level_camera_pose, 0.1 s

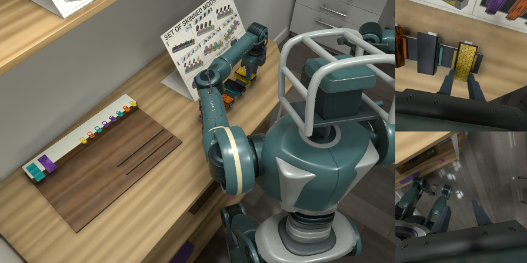R 482 872 834, 0 100 0, 76 -1 65, 50. L 189 1011 1041, -1 100 0, 62 0 78, 31. Base. Camera 1876, -2 80 60, 100 3 0
R621718458500600500576499565050 L547753510499600500562500578031 B500500500

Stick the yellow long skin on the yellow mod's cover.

R620718458 L547753510499600500562500578046
